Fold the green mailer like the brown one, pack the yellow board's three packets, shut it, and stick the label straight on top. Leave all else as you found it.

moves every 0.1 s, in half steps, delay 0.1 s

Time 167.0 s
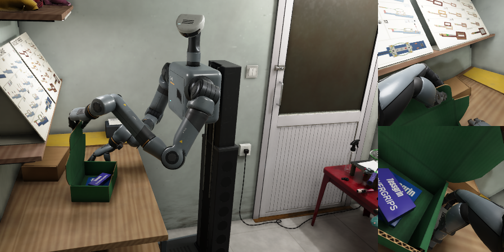C520 R401702631497600497400497498083t517495624i528596625m506593624r483593621e456658719 L384639610483586548597522495000t517462623i524446625m506447623r487451621e490653566

Ri499494500r500495500
Ri499494500r500495500
Ri499494500r500495500
Ri499494500m500501500r500495500
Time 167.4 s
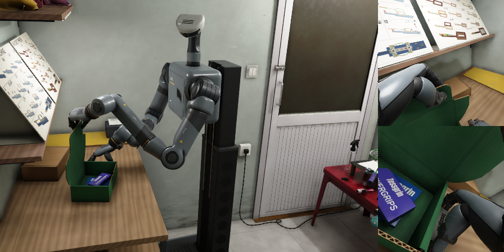C520 R401702631497600497400497498094t517479617i527589625m506591624r484587621e456658719 L384639610483586548597522495000t517462623i524446625m506447623r487451621e490653566

R502498500i499494500r500495500
Ri499495500r500495500
Ri499495500r500495500
Ri500495500r500495500
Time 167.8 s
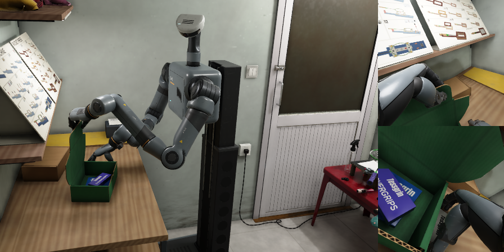C520 R401702631497600497400497498091t517479617i527582625m506592624r484581621e456658719 L384639610483586548597522495000t517462623i524446625m506447623r487451621e490653566

Ri500495500r500495500
Ri500495500r500495500
Ri500495500r500495500
Ri500495500r500495500
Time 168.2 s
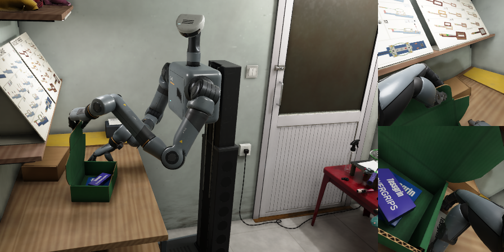C520 R401702631497600497400497498089t517479617i526576625m506592624r485575621e456658719 L384639610483586548597522495000t517462623i524446625m506447623r487451621e490653566

Ri500495500r500495500
Rt499500500i500499500m500499500r500505500
Rt499505502i500498499m500498500
Rt500510504i500496499m500496500
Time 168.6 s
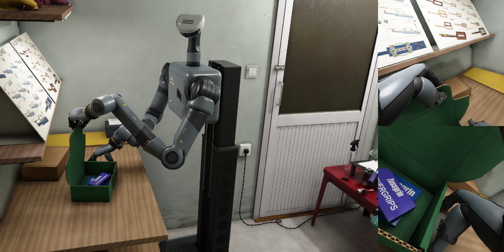C520 R401702631497600497400497498087t517479617i526572625m506592624r485571621e456658719 L384639610483586548597522495000t517462623i524446625m506447623r487451621e490653566

Rt500512504i500494498m500496500
Rt501509503i499492499
Rt500508502i499488498m500497500r500498500
Rt500506502 Lt502489497m500501500
